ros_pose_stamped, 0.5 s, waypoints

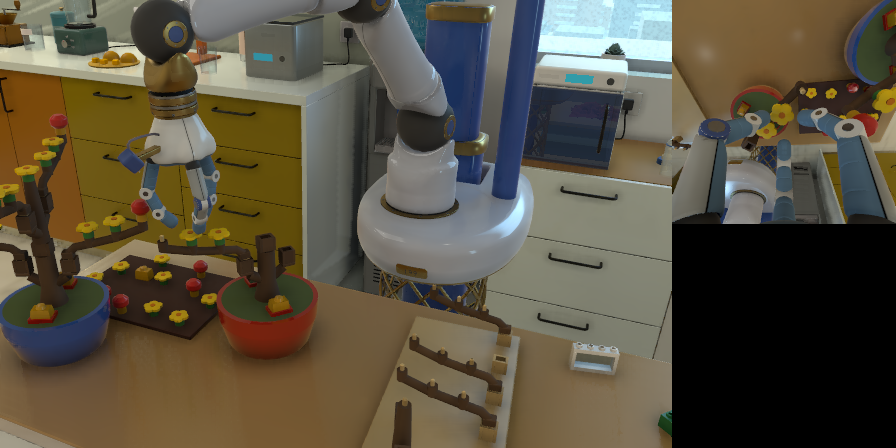R 555 -198 229, -5 3 -100, -56 -83 1, 37, tips 0 -27 146, 23 13 146, -23 14 147. Base. Camera 1198 289 585, -84 -35 -42, -39 92 1
pose: {position: {x: 0.5552, y: -0.1980, z: 0.2290}, orientation: {x: -0.956, y: 0.292, z: 0.028, w: 0.006}}
gripper: {position: 0.0372}
thumb: {thumb_x: 0.0000, thumb_y: -0.0265, thumb_z: 0.1463}
index: {index_x: 0.0232, index_y: 0.0128, index_z: 0.1465}
middle: {middle_x: -0.0231, middle_y: 0.0136, middle_z: 0.1465}
base: {forward: 0.0000, left: 0.0000, turn_left: 0.000}

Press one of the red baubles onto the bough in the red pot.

pose: {position: {x: 0.4831, y: -0.2281, z: 0.2118}, orientation: {x: -0.987, y: 0.163, z: 0.013, w: 0.005}}
gripper: {position: 0.0374}
thumb: {thumb_x: 0.0000, thumb_y: -0.0267, thumb_z: 0.1466}
index: {index_x: 0.0234, index_y: 0.0135, index_z: 0.1466}
middle: {middle_x: -0.0231, middle_y: 0.0134, middle_z: 0.1461}
base: {forward: 0.0001, left: 0.0001, turn_left: 0.000}
